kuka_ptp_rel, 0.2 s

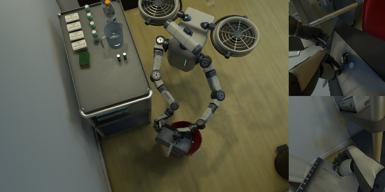R joints 81 -15 -99 49 -156 79 -1, 641 93 447, 83 35 -43, 30 -94 -18, 0, tips 15 38 124, 22 51 124, 1 54 125, -12 52 121, -28 51 109. L joints 45 46 -40 70 -62 34 38, 647 236 424, 95 -2 -32, 2 100 0, 0, tips 16 -37 125, 16 -56 125, 6 -44 74, -10 -40 66, -21 -39 60. Torso joints 30. Camera 1049 234 2300, -31 -18 -93, -46 89 -2

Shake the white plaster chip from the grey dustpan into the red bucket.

R: PTP_REL {A1 0.12, A2 0.00, A3 -3.12, A4 2.37, A5 -5.65, A6 1.51, A7 6.13}
R: SET_thumb({thumb_x -1.0, thumb_y 0.1, thumb_z -0.6})
R: SET_middle({middle_x -0.3, middle_y -1.0, middle_z -0.6})
L: PTP_REL {A1 -4.81, A2 -1.52, A3 6.84, A4 1.28, A5 3.98, A6 -0.99, A7 -10.92}
L: GRIP(0.3)
